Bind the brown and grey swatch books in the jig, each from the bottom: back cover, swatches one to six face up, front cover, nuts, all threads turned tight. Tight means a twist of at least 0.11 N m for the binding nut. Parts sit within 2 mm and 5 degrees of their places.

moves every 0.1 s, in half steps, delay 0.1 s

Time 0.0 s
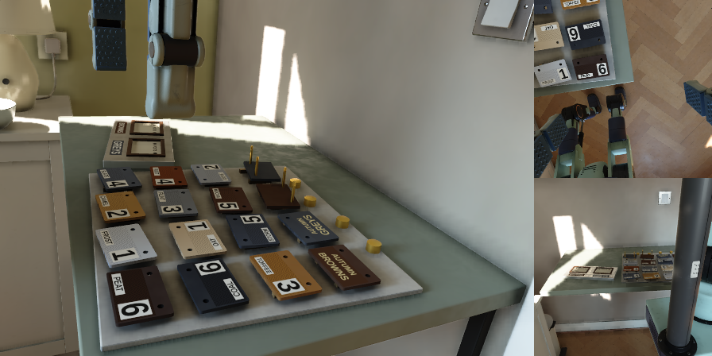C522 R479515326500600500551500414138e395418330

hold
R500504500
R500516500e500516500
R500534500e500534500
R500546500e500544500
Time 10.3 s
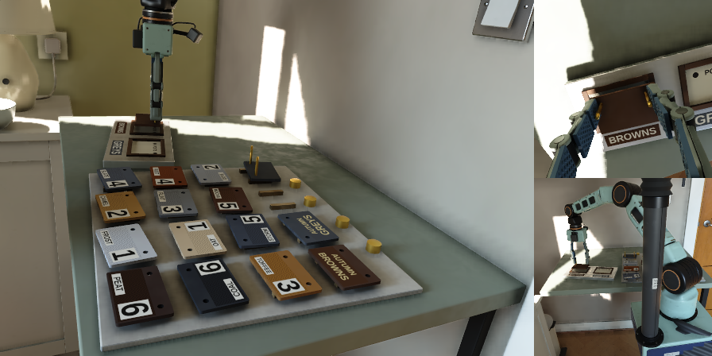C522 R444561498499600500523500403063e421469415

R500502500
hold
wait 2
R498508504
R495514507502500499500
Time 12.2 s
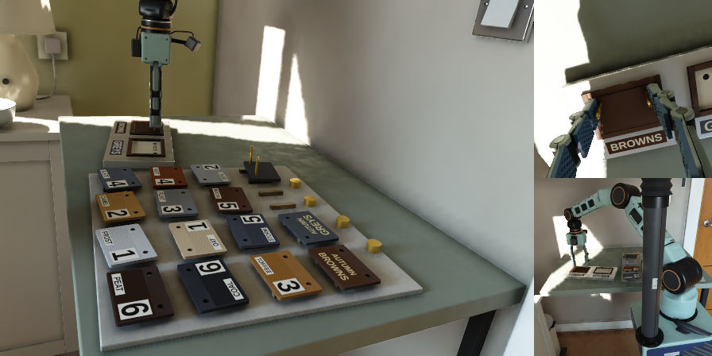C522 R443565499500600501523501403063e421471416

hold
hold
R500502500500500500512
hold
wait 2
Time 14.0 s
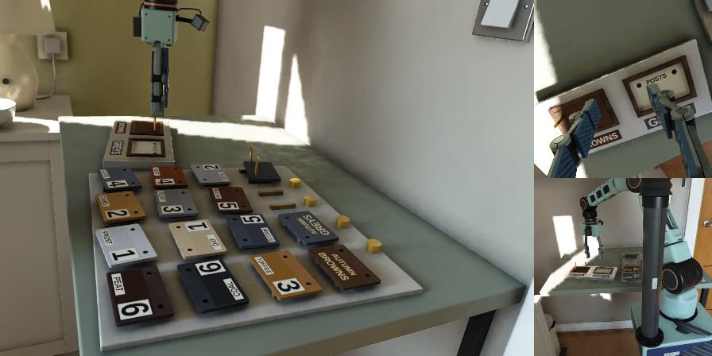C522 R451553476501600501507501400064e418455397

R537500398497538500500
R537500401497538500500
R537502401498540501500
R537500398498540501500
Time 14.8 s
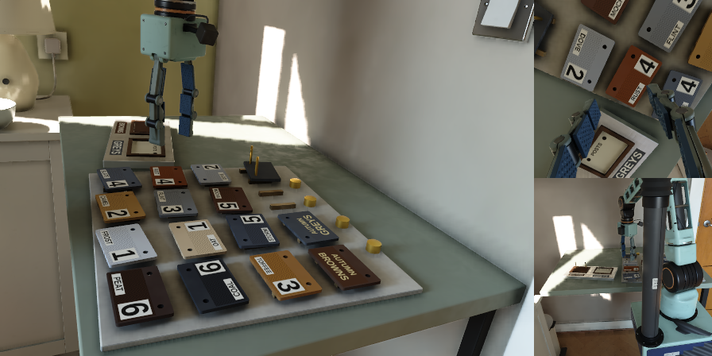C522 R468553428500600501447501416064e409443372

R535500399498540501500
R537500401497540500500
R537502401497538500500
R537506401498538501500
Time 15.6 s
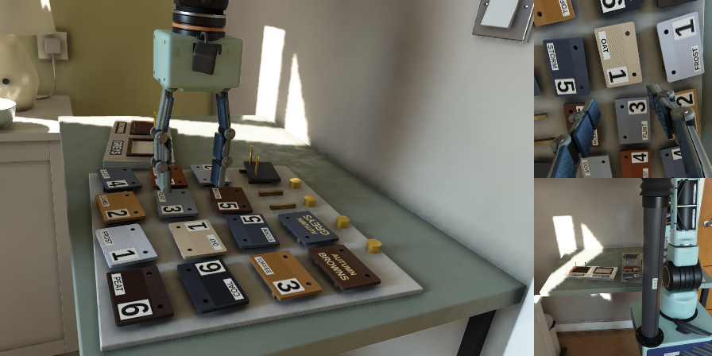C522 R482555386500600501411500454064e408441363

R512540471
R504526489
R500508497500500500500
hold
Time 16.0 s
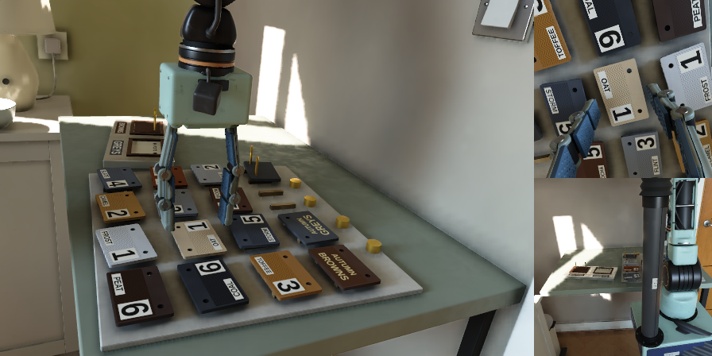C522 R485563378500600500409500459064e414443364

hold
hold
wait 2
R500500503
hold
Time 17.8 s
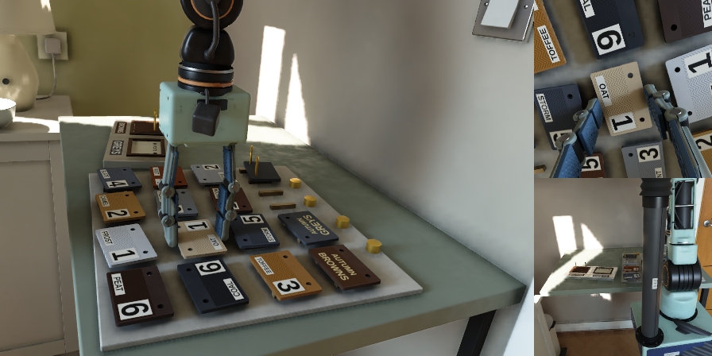C522 R486567378500600500409500459055e416443365

R486446530500486500500
R477442556500474500500
R468456580499458498500
R464480591500444500500
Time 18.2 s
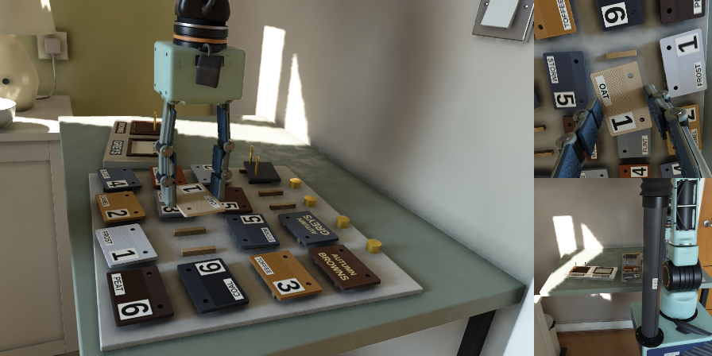C522 R482556387501600499415501447055e409442363

R462494595500432503500
R462500598501422502500
R461502599500420500500
R459500597500420500500
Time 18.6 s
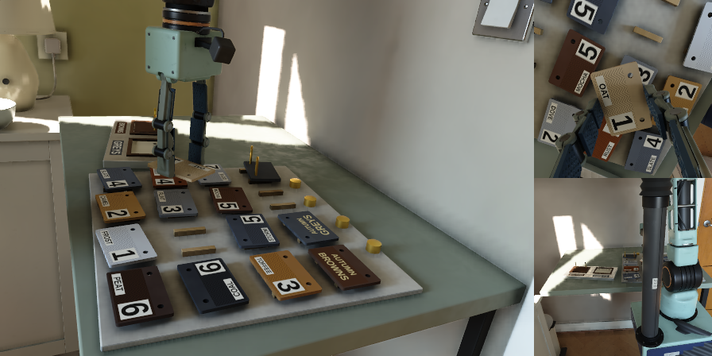C522 R473555411501600499462499408055e408442368

R462500595501420502500
R461500596501418502500
R462500598501420502500
R461500599503418500500
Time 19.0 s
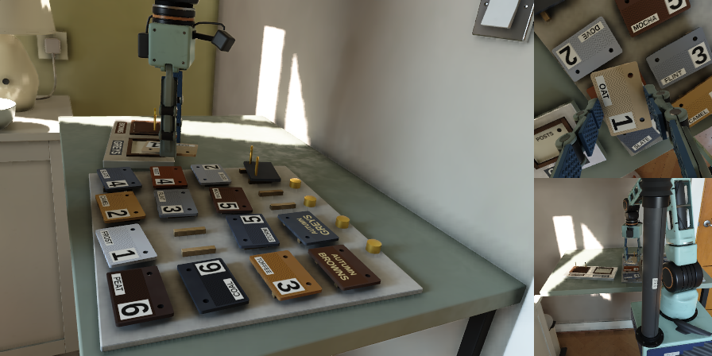C522 R465555430501600499515499401055e410443373

R464500596503420500500e526514533
R461498596500420500500e528518536
R462500595500420500500
R461500599501418502500
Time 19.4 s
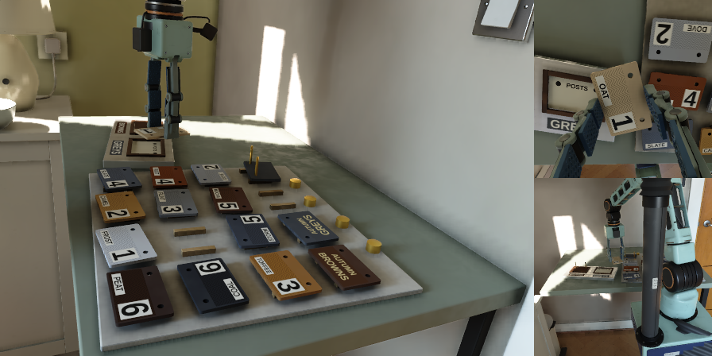C522 R456555454501600499575499434055e417448383

R462500598501420502500
R462500598503422500500
R462500598502424499500
R461500596502430499500
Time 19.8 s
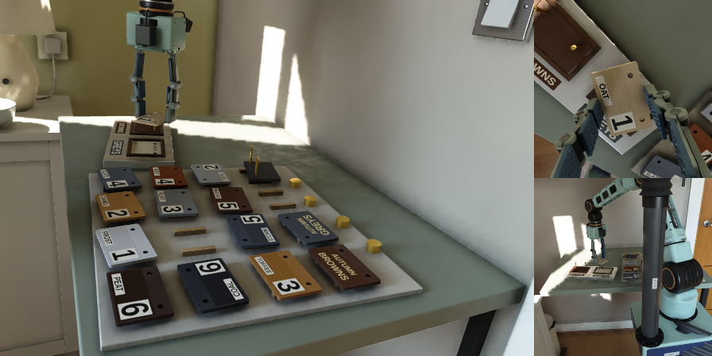C522 R448555476500600500599500488055e423456396

R461502596501444502500
R464500591501458502500
R471502571502474499500
R479504549502488499500
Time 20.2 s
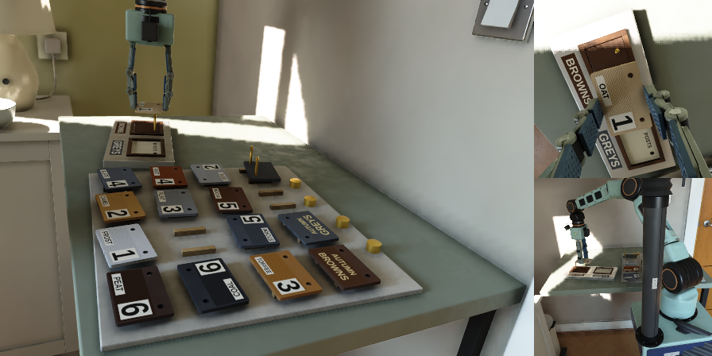C522 R441555493500600499598500520055e425464407

R491504526
R498506507
R500504500
R500504500
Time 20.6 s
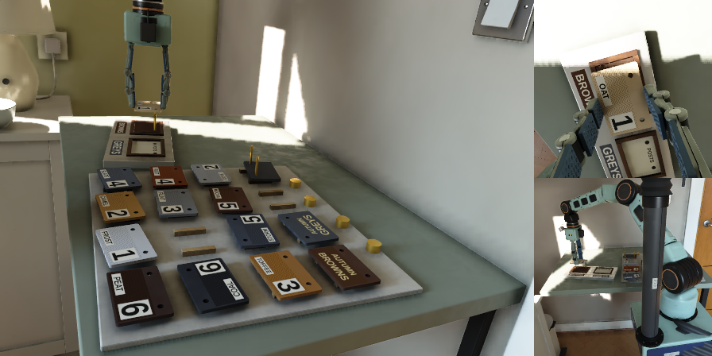C522 R439556498500600500597500523055e424469413

R500504500
hold
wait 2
R500502500
R500504500
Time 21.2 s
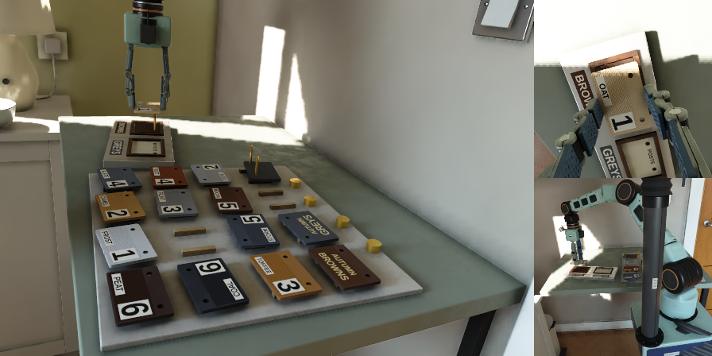C522 R439557498500600500597500523055e424469413

R497506500502500499500
R497508500
R500510500
R501512502
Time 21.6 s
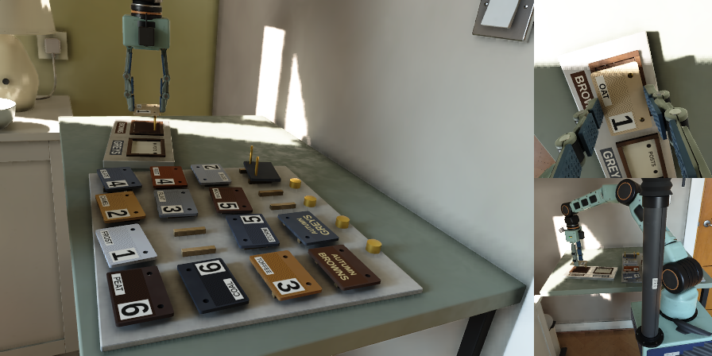C522 R438558498501600501597499523055e424468413

R500514500
R500512500
R500510500
R500510500
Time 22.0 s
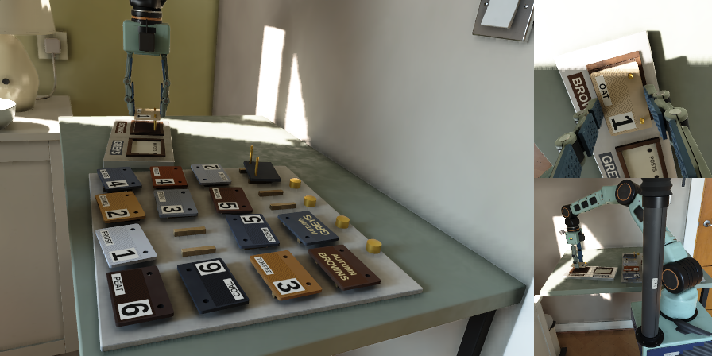C522 R439561498501600501597499523055e424469413

R500512500
R500512500
R500512500
R500512500
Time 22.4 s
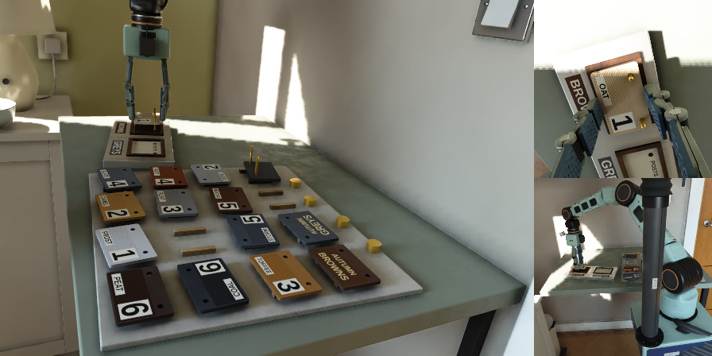C522 R438564498501600501597499523055e425470413

R500510500
R500510500
R500512500
R502512499
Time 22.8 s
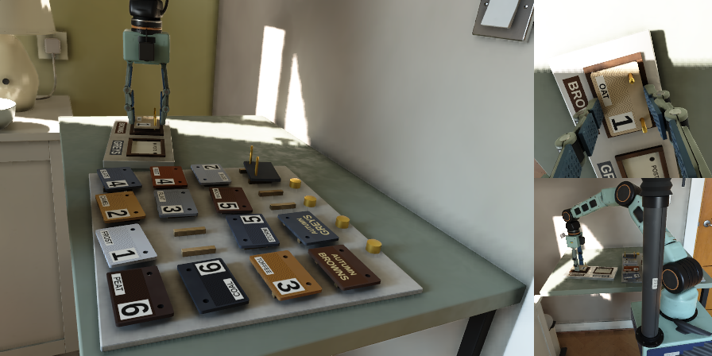C522 R438567498501600501597499523055e425471414

R502508499
hold
hold
R500502500500500500510
R500502500500500500509
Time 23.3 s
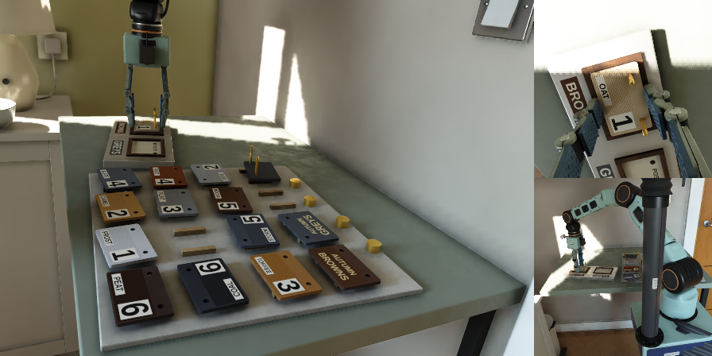C522 R439567498501600501597499523055e425471414

hold
hold
R502490499
R500472494
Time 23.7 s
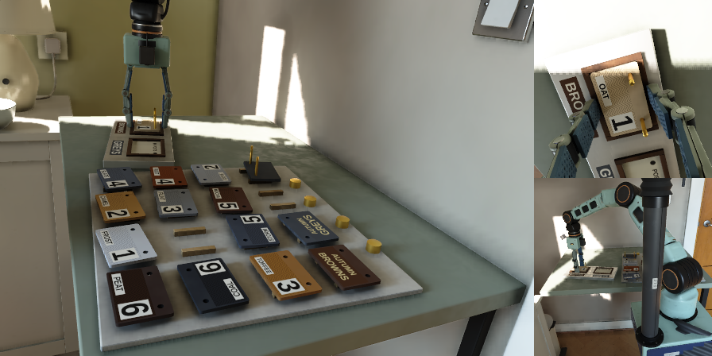C522 R439568498501600501597499523064e425471414

R504462471
R510472431500498500500
R517484402500496500500
R519494392498494501500
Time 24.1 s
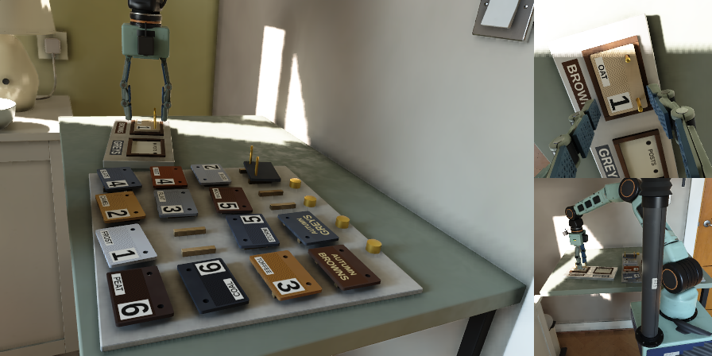C522 R440561488501600501597499524064e424460402

R519498389498492501500
R519500389498490501500
R518500391497490500500
R518502391497492500500
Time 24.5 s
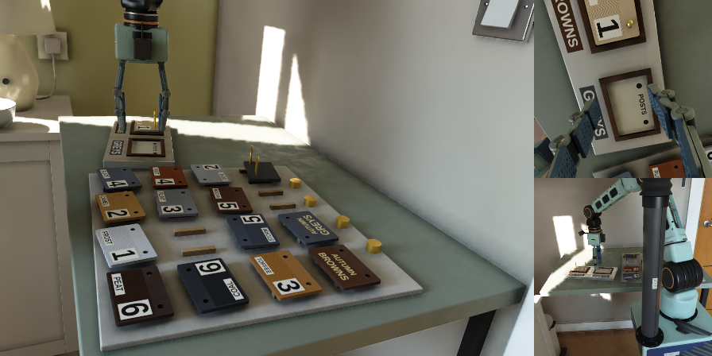C522 R444561467501600502596499530064e422452389

R518502391498492501500
R519500389498492501500
R519500392496490501500
R518500391496490501500
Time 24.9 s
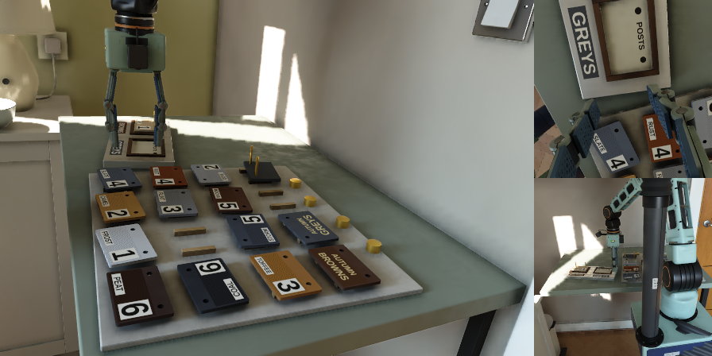C522 R448561440501600501593499537064e411443371

R518500391498492501500
R518500391498492501500
R518502391497492500500
R519506395497492500500
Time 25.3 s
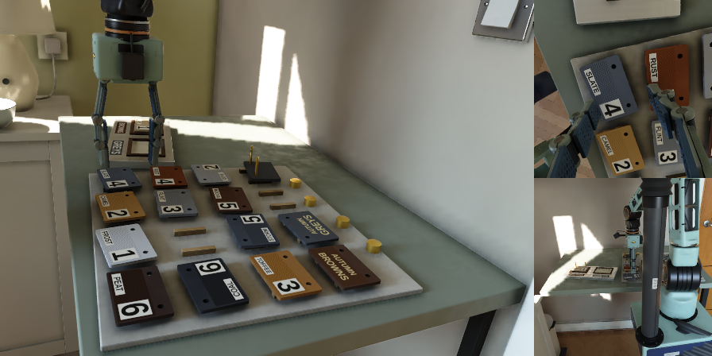C522 R452561415500600501590500543064e399440362

R515508406497494500500
R511512430
R508512457497498500500
hold
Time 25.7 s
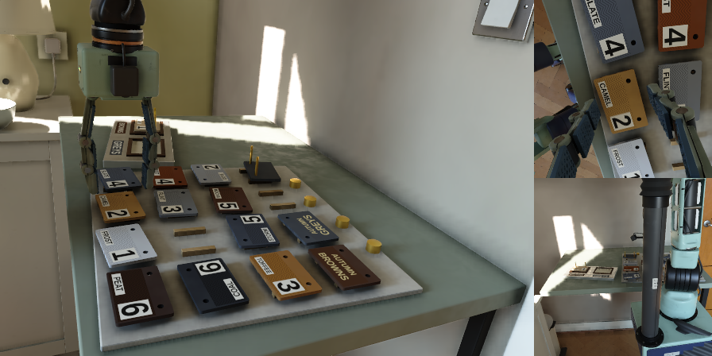C522 R454563398500600501589500546064e395439359

hold
R500500500500500500500
hold
hold
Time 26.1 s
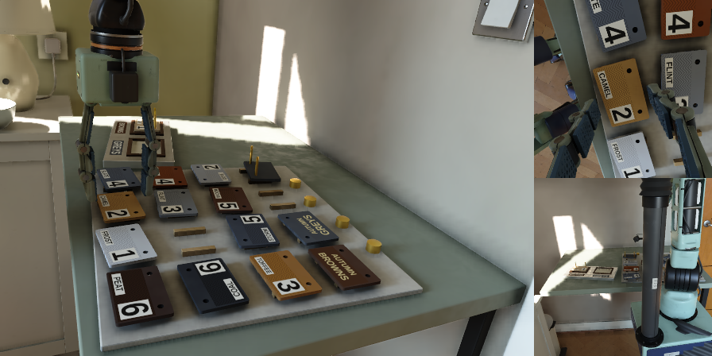C522 R455563396500600500589500546064e395439359

R497510503
R498520504
R500524503
R498520501502500499500
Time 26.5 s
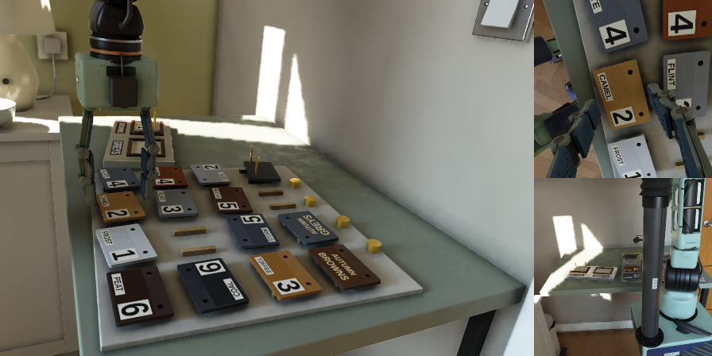C522 R455566396500600500589500547064e398440360

R498512501
hold
hold
R500500500500500500485
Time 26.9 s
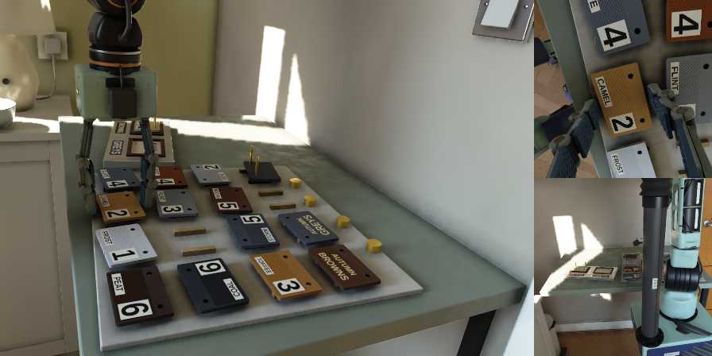C522 R454569396501600501589499547064e398440360

hold
hold
hold
hold
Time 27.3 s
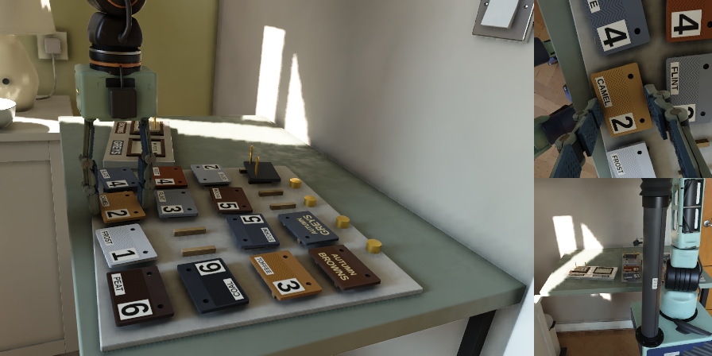C522 R454568396501600501589499547055e398440360

R502500499500500500493
R500498500500500500504
hold
hold
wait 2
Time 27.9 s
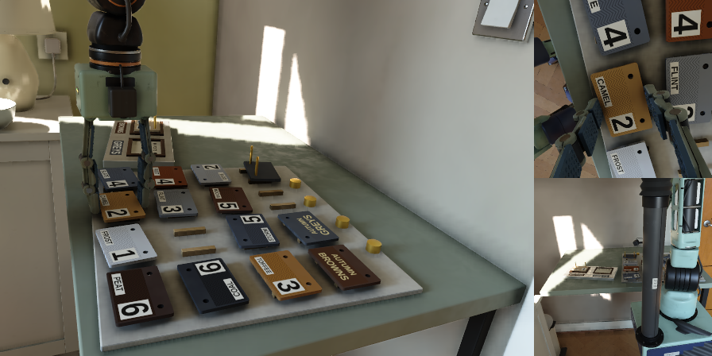C522 R454568396501600501589499547055e398440360

R500500500501500502500
hold
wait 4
R498502501
hold
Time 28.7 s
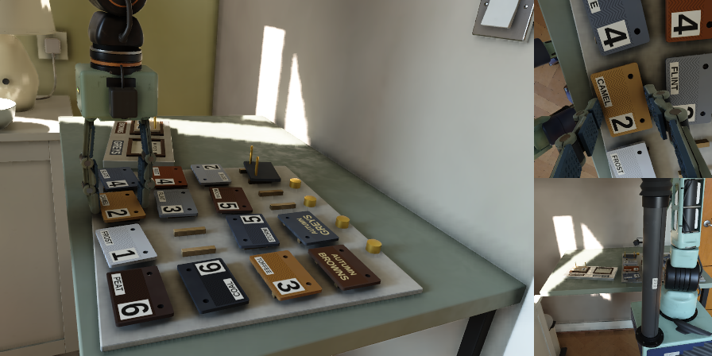C522 R454568396500600501589499546055e398440360

hold
R500498500
R500482503
R500464506e485498479
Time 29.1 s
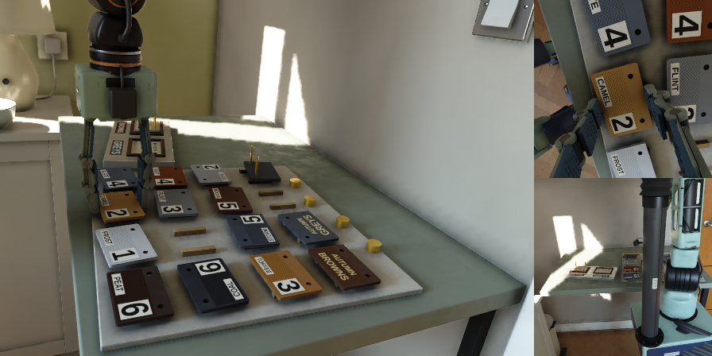C522 R454568396500600501588499547055e398440360

R495448528e490498472
R491432557501502502500
R482430594501506502500
R477438627500508503500
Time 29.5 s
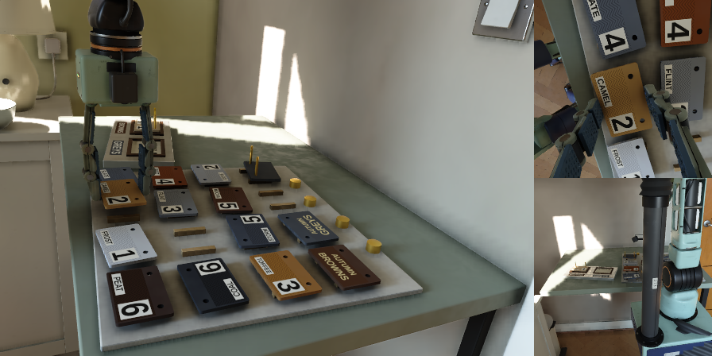C522 R454563399501600501589499546055e395439358

R472456647500510503500
R472474650498510501500
R477494622500508500500
R482502602504508499500
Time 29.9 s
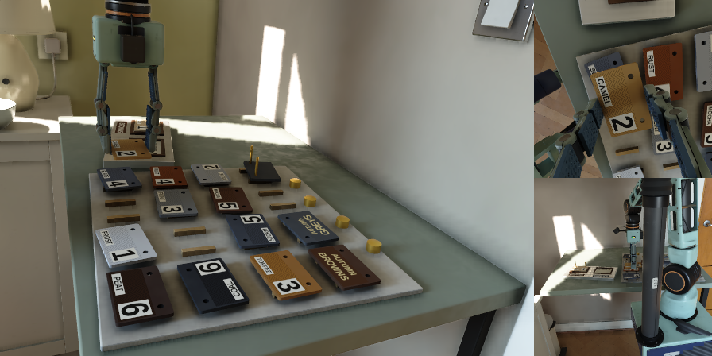C522 R450555424500600499591500541055e398440368

R480502601503508500500
R480502603501508502500
R483500601503508500500
R484500602502508499500
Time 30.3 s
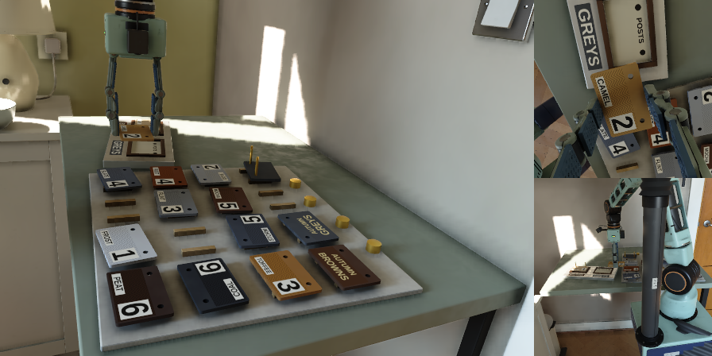C522 R447555446500600500594500534055e400444383

R483500601502508499500
R482500602501506502500
R483500601503506500500e497540571
R484500602503508500500
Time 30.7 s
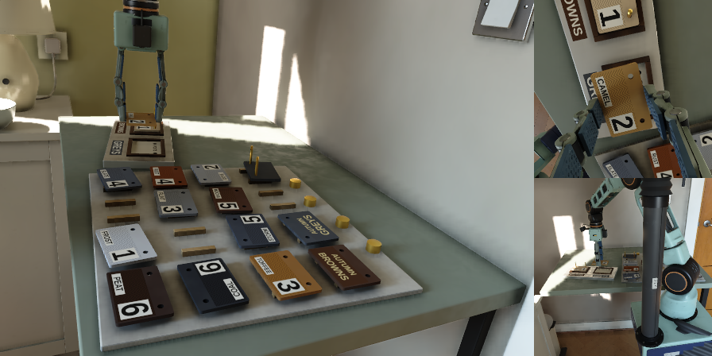C522 R443555469500600500596500529055e401451399

R483500601502508499500
R486500598502506499500
R489502577
R491504555
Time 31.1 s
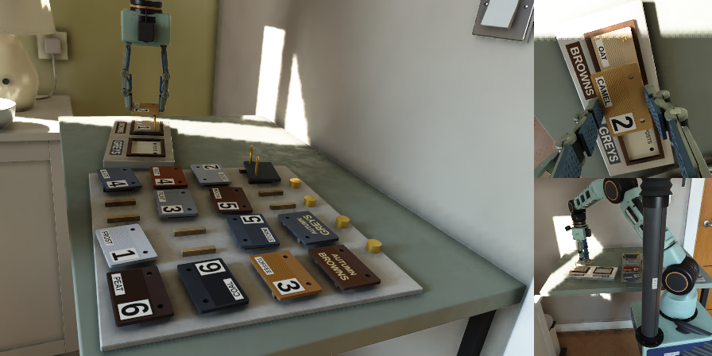C522 R440555491501600500597500524055e401462415

R495504528
R499504508
R501504502
R502504499
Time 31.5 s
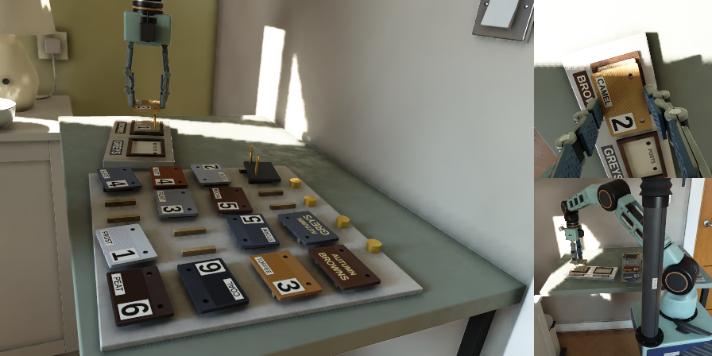C522 R439556499501600500597499523055e402467420

R500504500
R500502500
hold
hold
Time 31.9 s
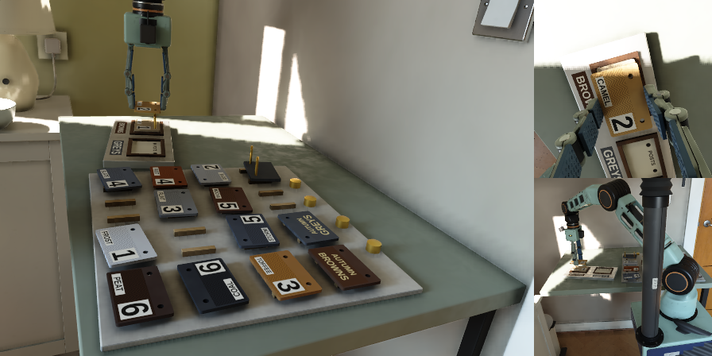C522 R439557499501600501597499523055e402467420

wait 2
R500502500
R500504500498500501500
R500508500496500501500
R500510500
R500512500
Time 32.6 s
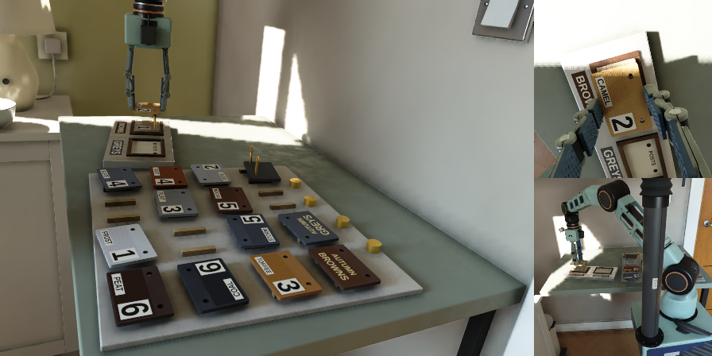C522 R439558499500600499597500523055e402468421

R502512499
R500512500
R500510500
R500510500
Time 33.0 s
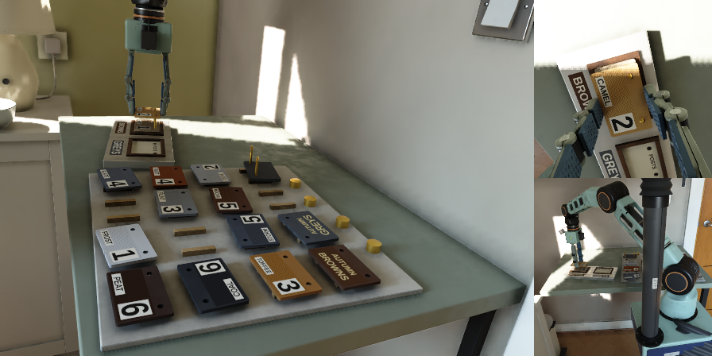C522 R439560499500600499597500523055e403469421

R500516500500500500500
R500500500
hold
hold
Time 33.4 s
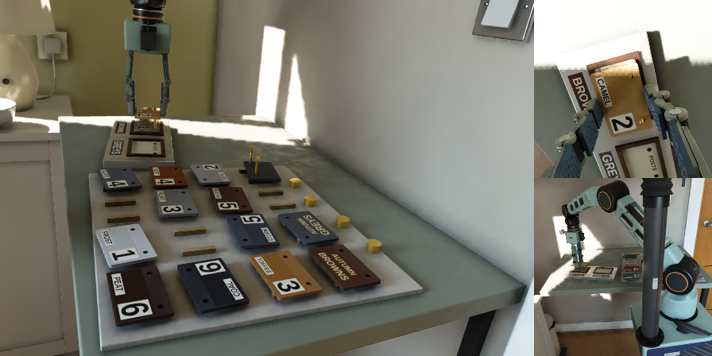C522 R439560498501600500597499524055e402469421

hold
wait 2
R499500498498500501500
R499498498500500503500
R498496501501500504500
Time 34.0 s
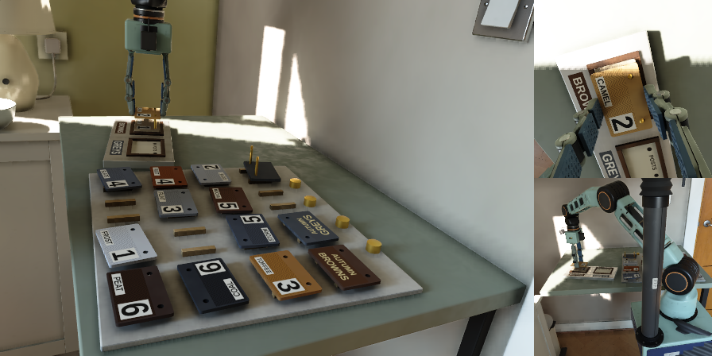C522 R439561498500600499597500523055e403469421

R500498500
R500506500
R498510501
R500510500500500497500
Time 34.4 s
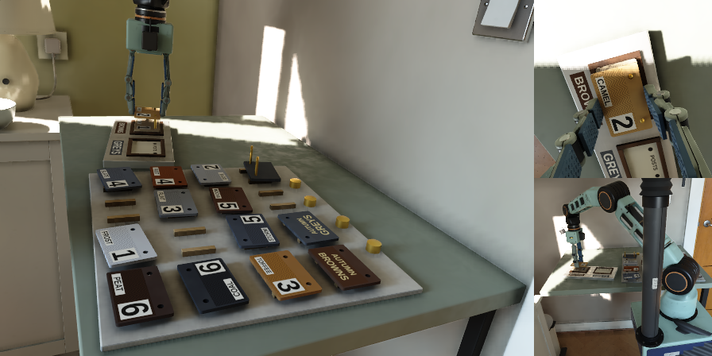C522 R439561498498600499597502523055e403469421

R500510500
R500512500
R500512500502500499500
R500512500
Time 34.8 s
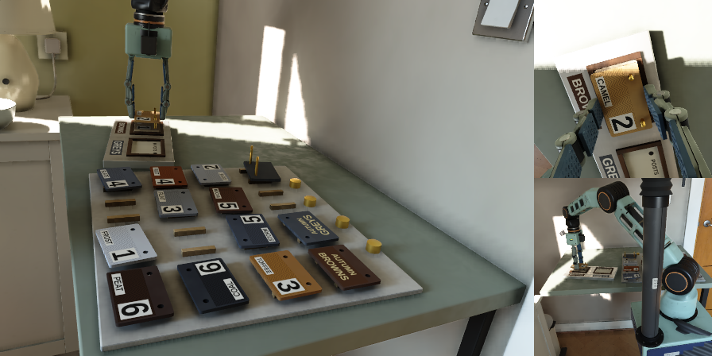C522 R438564498499600500597501523055e403469421

R500510500500500497500
R500512500500500497500
R500510500
hold
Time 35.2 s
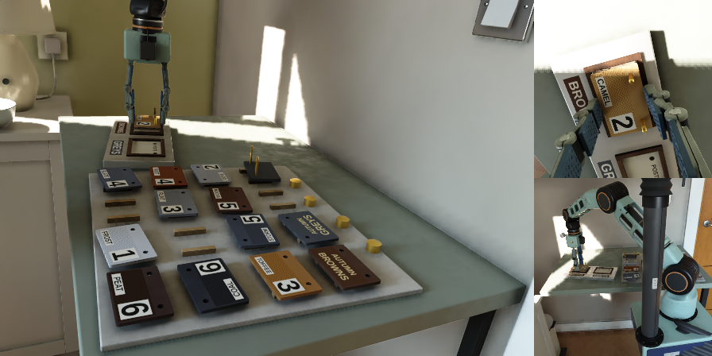C522 R438566498501600500597499524055e402469421

R500502500
hold
hold
R500500500500500500510
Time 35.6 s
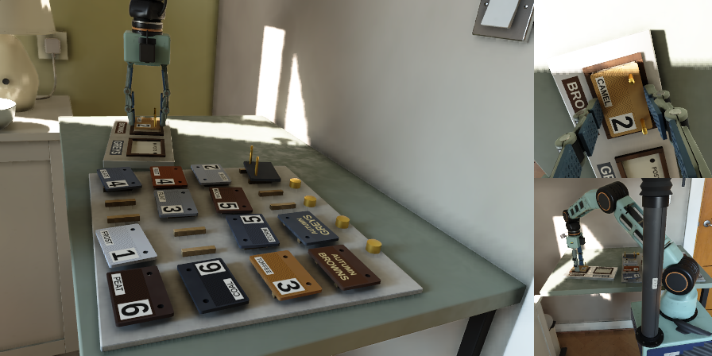C522 R438566498501600500597499524055e402469421

R500500500500500500509
hold
hold
R500496500
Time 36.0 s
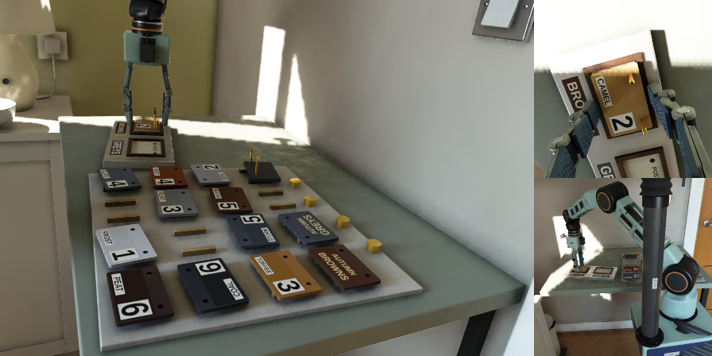C522 R438566498501600500597499524065e402469421

R500480497
R507466489
R525468458
R540480427
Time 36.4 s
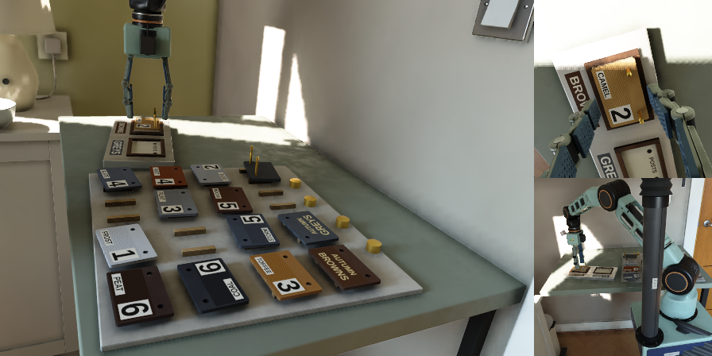C522 R439562496501600501597499524064e402467420

R550488410500498500500
R551496409
R553500408498496501500e510466453
R552500406498496501500
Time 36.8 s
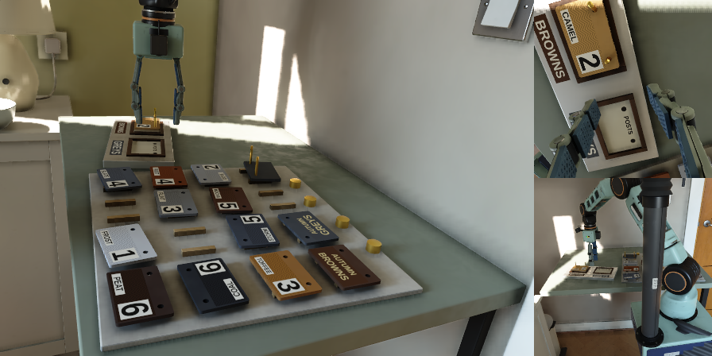C522 R450560477501600501597499525064e405458408

R550500408500496500500
R553500408499496498500
R553500408497496500500
R553500408497496500500
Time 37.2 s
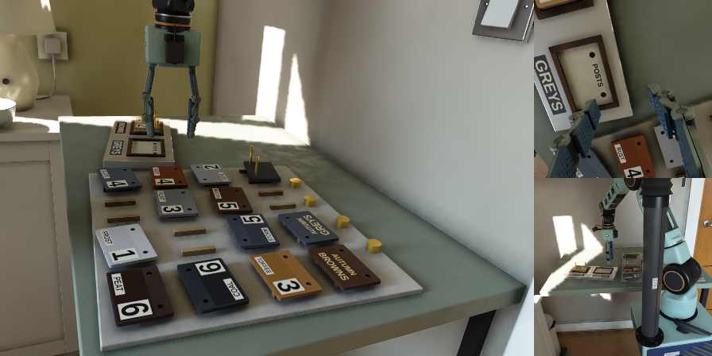C522 R461559456501600501596499528064e407451397

R551500409500494500500
R551500409
R551500409498496501500
R553502408497496500500
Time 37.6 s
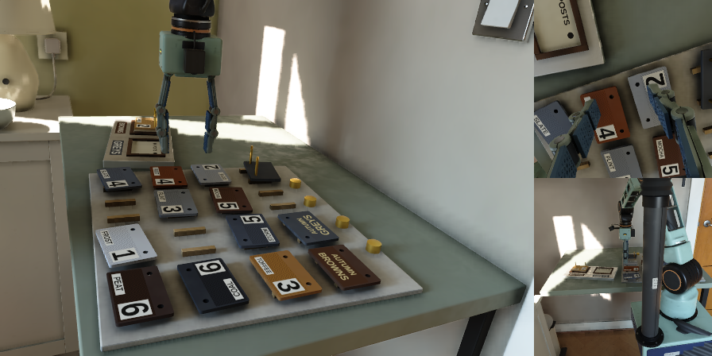C522 R474559434500600501595500532064e411447386

R551500409499496498500e510496478
R553500408500496500500
R551500412500494500500
R551500409
